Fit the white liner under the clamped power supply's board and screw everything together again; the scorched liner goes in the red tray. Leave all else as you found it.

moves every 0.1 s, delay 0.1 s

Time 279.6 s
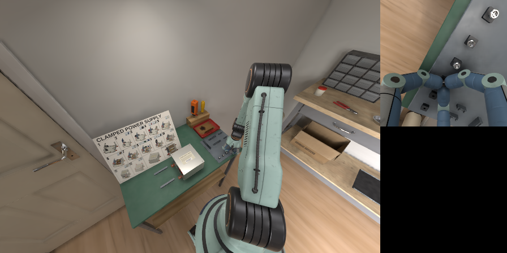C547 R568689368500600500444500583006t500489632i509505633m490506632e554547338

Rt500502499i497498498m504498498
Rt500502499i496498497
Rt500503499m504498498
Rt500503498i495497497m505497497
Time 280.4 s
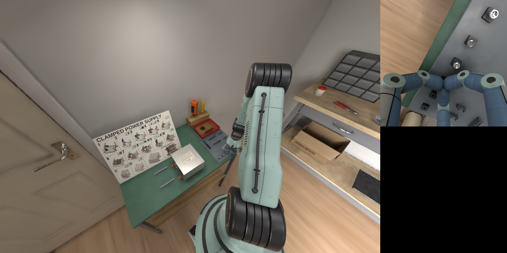C547 R568689369500600500444500583004t500490632i508505631m491505632e554547338

Rt500497500i503502500m497502500
Rt500496500i504502500m496502500
hold
Rt500498501i503501501m498501501
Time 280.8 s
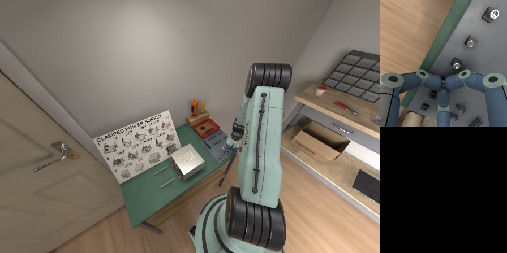C547 R568689368500600500444500583009t500488632i510506631m489506631e554547338

Rt500498501i502501501
hold
hold
R500499500
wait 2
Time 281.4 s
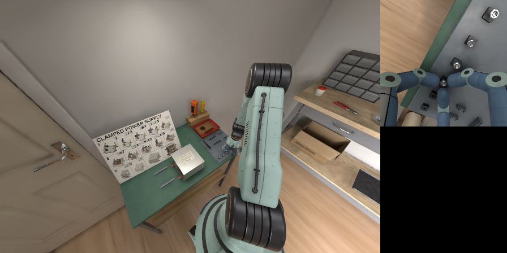C547 R568689368500600500444500583014t500485632i513507632m487507632e554547338

hold
Rt500505500i496498500m504498500
hold
Rt500502500i498499500m502499500
Rt500502499i497498498m503498498
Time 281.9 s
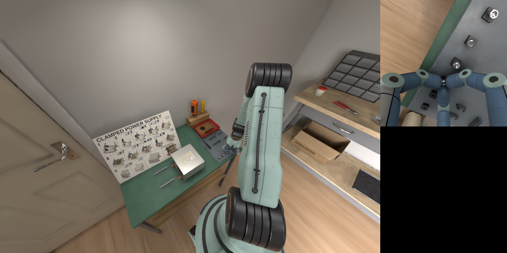C547 R568689368500600500444500583007t500489632i510506632m490506632e554547337

Rt500499500i500500501m501500500
Rt500502499i497498498m503498498
Rt500505497i494497496m506497496
hold
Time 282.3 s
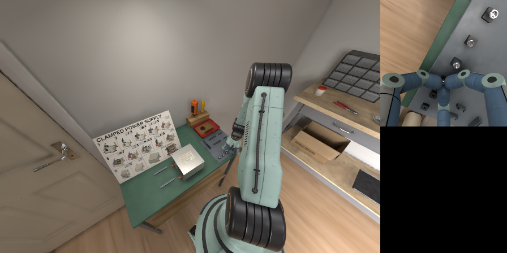C547 R568689369500600500444500583004t500489632i509505632m492505631e554547337

Rt500503499i497498498m503498498
Rt500503498i496497497m504497497
Ri495497497m505497497
R500500500t500504497i494497496m506497496
